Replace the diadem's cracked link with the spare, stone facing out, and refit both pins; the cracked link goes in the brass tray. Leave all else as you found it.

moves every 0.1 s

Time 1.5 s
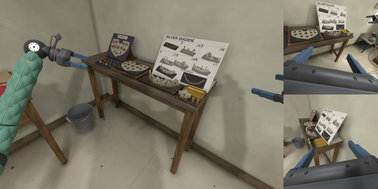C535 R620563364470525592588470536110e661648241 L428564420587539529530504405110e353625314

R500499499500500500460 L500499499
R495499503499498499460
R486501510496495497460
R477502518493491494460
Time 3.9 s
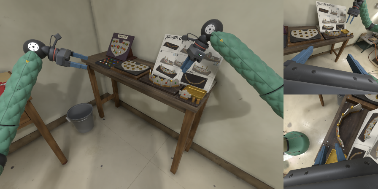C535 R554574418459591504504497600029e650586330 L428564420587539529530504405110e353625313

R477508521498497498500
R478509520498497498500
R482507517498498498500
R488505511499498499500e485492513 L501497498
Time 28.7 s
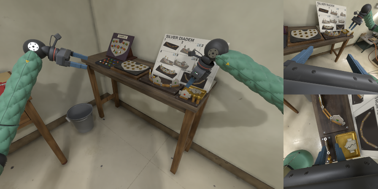C535 R563590405475593526563496577028e665588314 L428564420587539529530504405110e353625313

R488513490495500504500
R493515494498500502500
R498515497
R501514499
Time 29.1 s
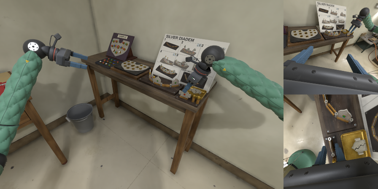C535 R560597403472593523564500577028e664592313 L428564420587539529530504405110e353625313

R501511499
R501506499
hold
hold
R500498499
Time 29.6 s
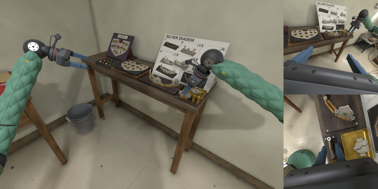C535 R560600403472593523564500577028e664593312 L428564420587539529530504405110e353625313

R500498499500500500472
hold
hold
hold
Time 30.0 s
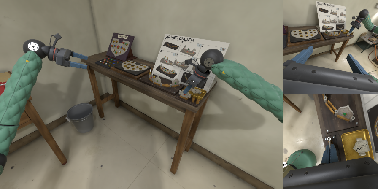C535 R560600403472593523564500577002e664593312 L428564420587539529530504405110e353625313

R501497499
R501489499
R501479499
R500467499
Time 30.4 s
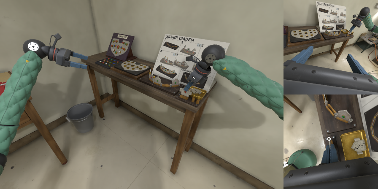C535 R560594403472593523564500577002e664592313 L428564420587539529530504405110e353625313

R499460500
R496462505500497500500
R490469512500494500500
R482481522500489500500
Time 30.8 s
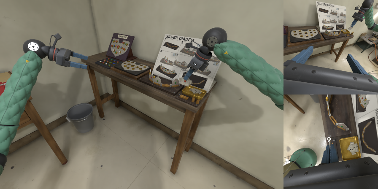C535 R557579407471593521558500581002e660585321 L428564420587539529530504405110e353625313

R475492531500484500500
R472498536500482500500
R472499535501482500500
R475499531501483500500
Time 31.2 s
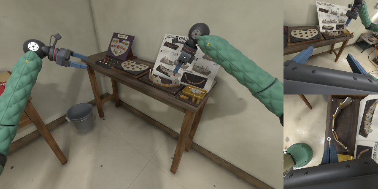C535 R545579422466593512534501594002e646583334 L428564419587539529530504405110e353625313

R479502527501484500500
R486511519501490500500
R491520512
R497520505500499501500
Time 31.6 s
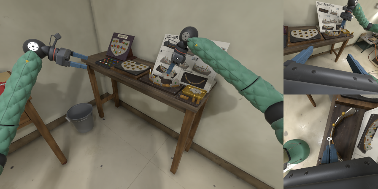C535 R539585430465594508522500598002e637584341 L429564419587539529530504405110e353625313

R500516500
R501512499
R501509499
hold
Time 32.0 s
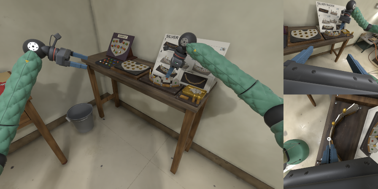C535 R539591430465593507522501598002e637587340 L428564419587539529530504405110e353625313

R501500498
hold
hold
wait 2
R500500499
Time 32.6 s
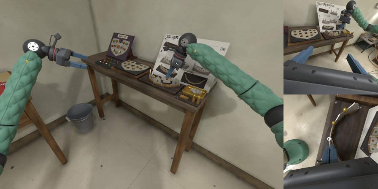C535 R539591430465593507522501598002e637587339 L429564419587539529530504405110e353625313

R500502500501500500500
R500503500
R501504499
R501504499
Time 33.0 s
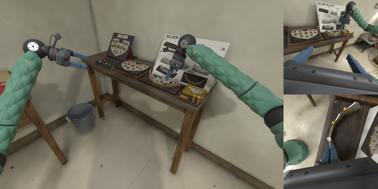C535 R538592430465593508522500598002e637588339 L429564419587539529530504405110e353625313

R501504499
R501504499
R501504499
R501504499
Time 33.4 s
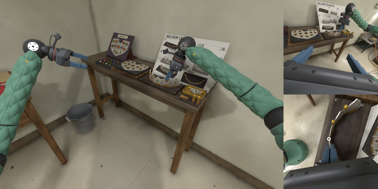C535 R538595430465593508522500598002e637589339 L429564419587539529530504405110e353625313

R501504499
R501504499
R501503499
hold
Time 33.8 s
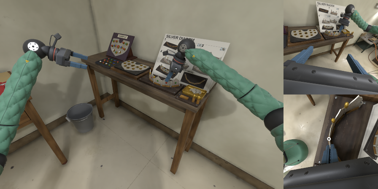C535 R538597430465593508522500598002e638590338 L428564419587539529530504405110e353625313

hold
R501499499500500500526
hold
hold
hold
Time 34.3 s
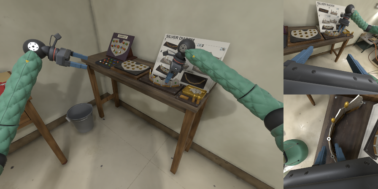C535 R538597430465593508522500598028e638590338 L429564419587539529530504405110e353625313

hold
hold
R501494499
R501485499
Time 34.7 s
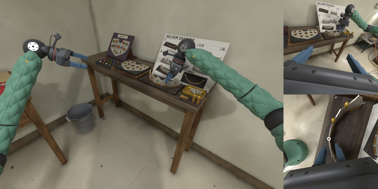C535 R538597430465593508522500598028e638590338 L428564419587539529530504405110e353625313

R503477496
R507473491500501500500
R515478483500505500500e509498494
R524487473500509500500
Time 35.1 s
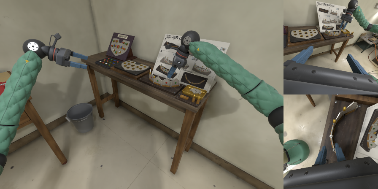C535 R541588428465593509524500597028e641586337 L429564419587539529530504405110e353624312

R531496467500512500500
R533498465500512500500
R533500463499512500500
R533499463499512500500
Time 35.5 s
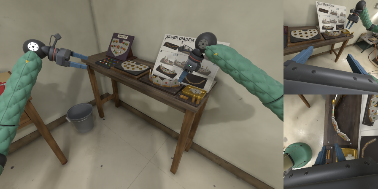C535 R555586412468593516543500590028e656588324 L428564419587539529530504405110e353625313

R533499464499512499500
R534499463499512499500
R531500465499511500500
R527502471499510500500
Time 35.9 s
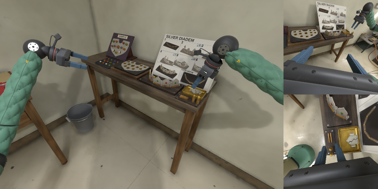C535 R568587398472594520557500582028e670587307 L428564420587539529530504405110e353625313

R519509480500507500500
R511519488500504500500
R505522493
R502520497
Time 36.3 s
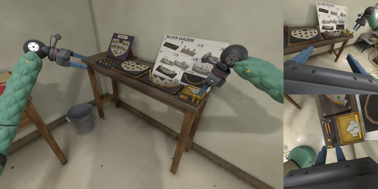C535 R575594391473594522564500577028e676588298 L428564420587539529530504405110e353625313

R500515499
R500512499
R500508499
hold
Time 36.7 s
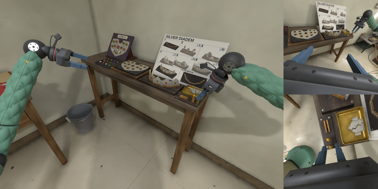C535 R575600391473594522564500577028e676590296 L428564420587539529530504405110e353625313

hold
hold
R500499499500500500480
hold
hold
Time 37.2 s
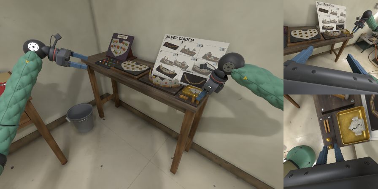C535 R575600391473594522564500577022e676591296 L428564420587539529530504405110e353625313

hold
hold
hold
R500493499
R500485499
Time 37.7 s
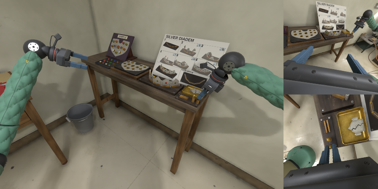C535 R575599391473594522564500577011e676590297 L428564420587539529530504405110e353625313

R500476500
R500469500
R498464501
R496461503
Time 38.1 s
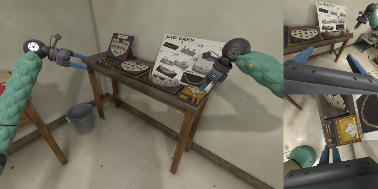C535 R574585391473594522564500577011e675586301 L428564420587539529530504405110e353625313

R491468509500496500500
R486482517500489500500
R481493524500484501500
R478498530501483501500
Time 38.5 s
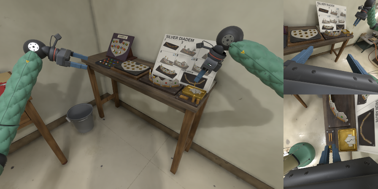C535 R568579400469594517549501587011e668584312 L428564420587539529530504405110e353625313

R476498532501483501500
R475498531501483501500
R476499530501483501500
R476499531501483501500
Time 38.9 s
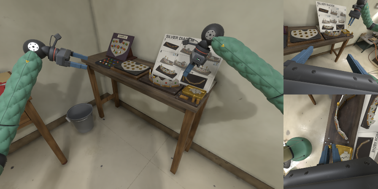C535 R557579414465593508524501597011e655584326 L428564419587539529530504405110e353625313

R477499530501483502500
R478498529501483502500
R482501525501485501500
R487507518501490500500
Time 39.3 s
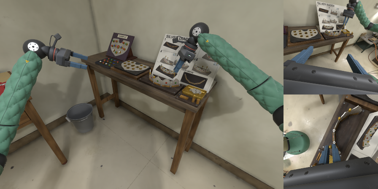C535 R548580426462592500501501600011e642583337 L428564419587539529530504405110e353625312

R493510510501495500500
R497511504
R499511501
R500510499
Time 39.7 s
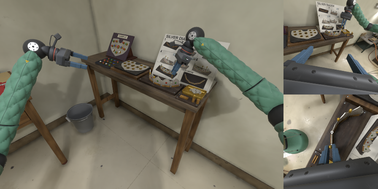C535 R546584429462592499498500600011e639585339 L429564419587539529530504405110e353625312

R501507499
hold
hold
hold
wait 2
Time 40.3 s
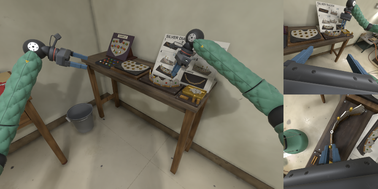C535 R546586429462592499498500600011e639586338 L428564419587539529530504405110e353625312

R502499498
hold
hold
hold
R500500499
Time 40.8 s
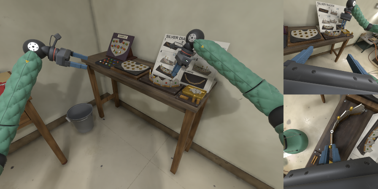C535 R546587428462592499498500600011e640586338 L428564419587539529530504405110e353625312

R500502499
R501504499
R501504499
R501504499
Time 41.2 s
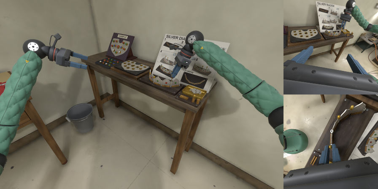C535 R546589428462592499498500600011e640587338 L428564419587539529530504405110e353625312

R501504499
R501504499
R501504498
R501504498
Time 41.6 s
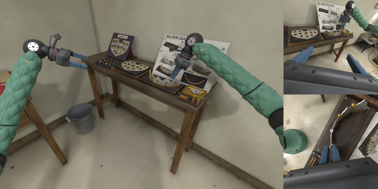C535 R546591428462592499498500600011e640588337 L428564419587539529530504405110e353625312

R501504499
R501504499
R501504499500501501500
R501504499
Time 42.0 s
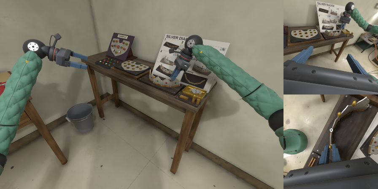C535 R546593428462592499499500600011e640589336 L428564419587539529530504405110e353625312

R501504499
R501504499
R501504499
R501504499
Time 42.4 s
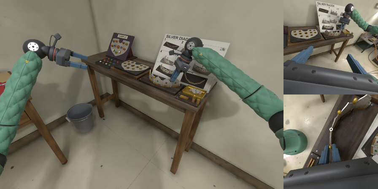C535 R546596428461592500499500600011e641591336 L428564419587539529530504405110e353625312

R501503499
hold
hold
R501498499500500500517
hold
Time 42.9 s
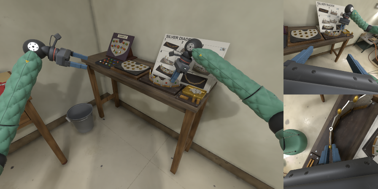C535 R546597428461592500499500600011e641591336 L428564419587539529530504405110e353625312

hold
hold
hold
R501492498
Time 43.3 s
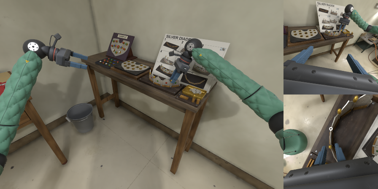C535 R546597428461592499499500600028e641591336 L428564419587539529530504405110e353625312

R501482498
R503476495500501500500
R506475490500504500500
R512482483500509499500
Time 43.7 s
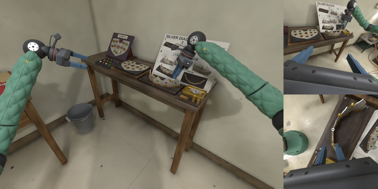C535 R548587425462592501504500600028e642587336 L428564419587539529530504405110e353625312

R517491477500514499500
R520497472500517500500
R521499469500517500500
R522499468499518499500
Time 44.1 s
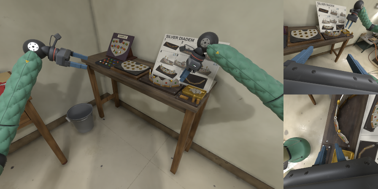C535 R557587413464593511529500596028e654588326 L428564419587539529530504405110e353625313

R521498469499518499500
R521499470499517499500
R522499469499517499500e521504474
R519499473500516500500
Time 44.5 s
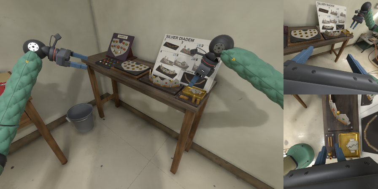C535 R566587400470593519554500584028e665588313 L428564420587539529530504405110e353625313

R515501479500515500500
R511509484499510499500
R508520488
R504523493
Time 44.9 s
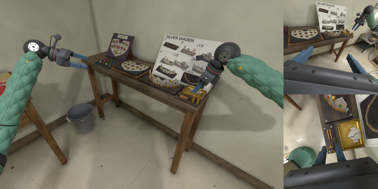C535 R570593395473594522563500577028e671589305 L428564420587539529530504405110e353625313

R502520497500500500500
R501516499
R500513499
R500508498
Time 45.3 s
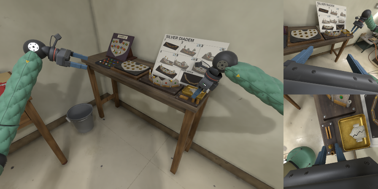C535 R570600394473594522563500577028e672592302 L428564420587539529530504405110e353625313

hold
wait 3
R500499500
R499499500
hold
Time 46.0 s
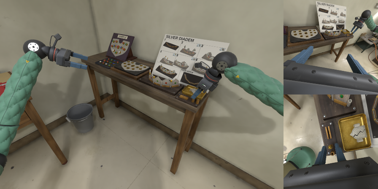C535 R570600394473594522563500577028e672593302 L428564420587539529530504405110e353625313

hold
R501498499500500500480
hold
hold
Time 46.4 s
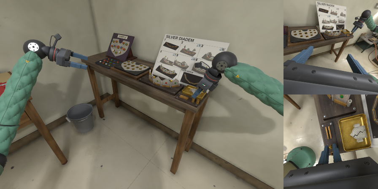C535 R570600394473594522563500577011e672593302 L428564420587539529530504405110e353625313

R500499499
hold
R500492499
R499484499
R499475500
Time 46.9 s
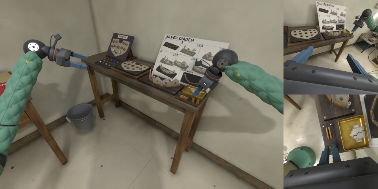C535 R570597394473594522563500577011e672591303 L428564420587539529530504405110e353625313

R500468500
R498463501
R495461504
R485470515500498501500
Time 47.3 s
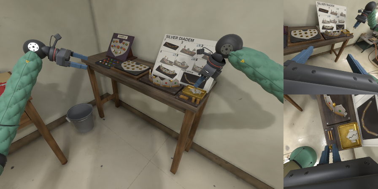C535 R569582396473594522563500577011e669586309 L428564420587539529530504405110e353625313

R473485526501495501500
R466496533501493501500
R465498534501493501500
R464499533501494501500
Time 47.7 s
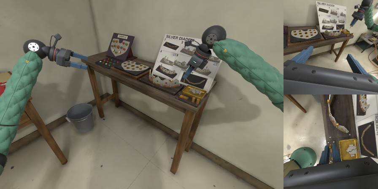C535 R555579409470593519556501583011e656585324 L428564420587539529530504405110e353625313

R465498533502494501500
R466498533502494501500
R466499533501494501500
R470502530501495501500
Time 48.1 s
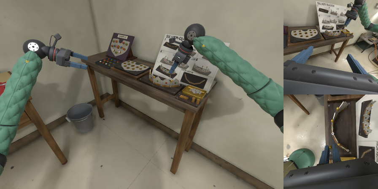C535 R540579424467593517548501588011e641584338 L428564419587539529530504405110e353625313

R474508525502495501500
R485511515
R495512505
R501511500
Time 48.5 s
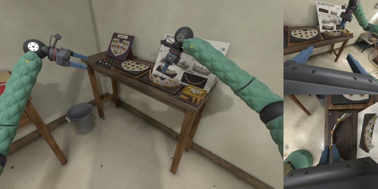C535 R532584431465592517544500590011e634586342 L429564419587539529530504405110e353625312

R501509499
R501506499
R501502499
hold
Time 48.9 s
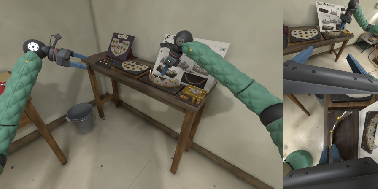C535 R532587431465592517544500590011e634587341 L429564419587539529530504405110e353625312

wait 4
R502498499
hold
hold
hold
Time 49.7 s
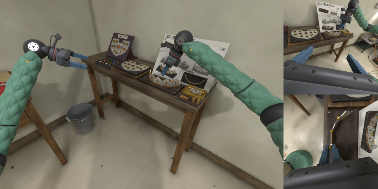C535 R532587431465592517544500590011e634587341 L429564419587539529530504405110e353625312

R500501499
R500503499500499501500
R500504499
R501503499
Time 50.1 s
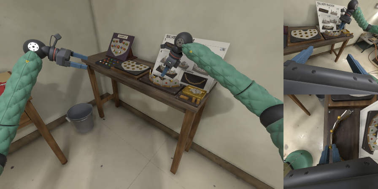C535 R532589431464592517543500590011e634588341 L429564419587539529530504405110e353625312

R501503499
R501504499
R501505499
R501504499
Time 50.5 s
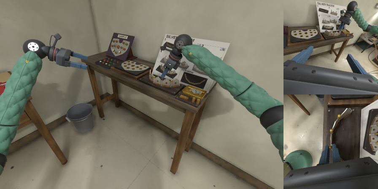C535 R532591432464592517543500590011e635589340 L429564419587539529530504405110e353625312

R501504499
R500504499
R501504499
R501504498
